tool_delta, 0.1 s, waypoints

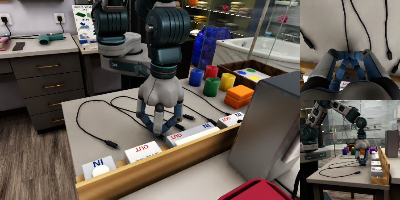R 38 329 392, 0 100 0, 99 0 -10, 8, tips 0 -13 157, 12 0 157, 0 14 156, -12 0 157. Base. Camera 360, 3 53 85, 100 -5 0

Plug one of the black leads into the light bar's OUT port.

R499502494500500505499t500502500i498500501m500499500r501500500 B501500500
